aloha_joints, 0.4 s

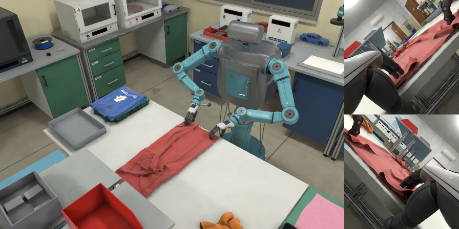R joints 57 44 -89 116 -21 -60 90, 516 -108 -5, 48 13 -87, 84 22 50, 70, tips 15 4 124, 21 90 125, 4 90 125. L joints 50 43 -80 116 -21 -57 84, 517 108 -4, 48 -13 -87, -84 22 -50, 70, tips 15 -5 124, 21 -89 125, 4 -90 125. Torso joints 250. Base. Camera 1644 879 1204, -56 -57 -60, -69 72 -4
[0.865, 0.757, -1.400, 2.031, -0.363, -1.001, 1.459, 0.73, 0.015, -0.005, 0.124, 0.021, -0.089, 0.125, 0.004, -0.090, 0.125, 0.989, 0.759, -1.556, 2.031, -0.372, -1.052, 1.569, 0.73, 0.015, 0.004, 0.124, 0.021, 0.090, 0.125, 0.004, 0.090, 0.125, 0.250, 0.000, 0.000, 0.000]

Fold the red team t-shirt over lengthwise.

[0.862, 0.756, -1.401, 2.026, -0.367, -0.997, 1.461, 0.73, 0.015, -0.004, 0.124, 0.022, -0.090, 0.126, 0.004, -0.089, 0.125, 0.985, 0.760, -1.556, 2.030, -0.374, -1.050, 1.570, 0.73, 0.015, 0.004, 0.124, 0.021, 0.089, 0.126, 0.004, 0.090, 0.126, 0.250, 0.000, 0.000, 0.000]
